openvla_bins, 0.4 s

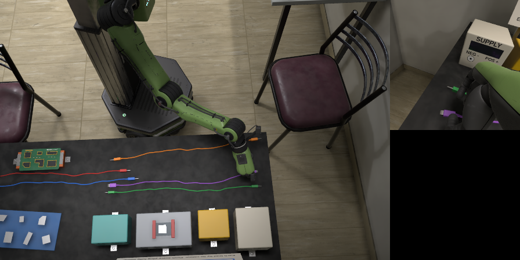R 228 152 1476, 37 29 88, 5 94 -33, 18, tips 17 23 107, 17 69 107, 6 44 74, -10 40 66. Base. Camera 1471, -2 -37 -93

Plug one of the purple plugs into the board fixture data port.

128 137 142 115 121 112 35 128 131 128 128 128 128 128 128 128 128 128 128 128 128 128
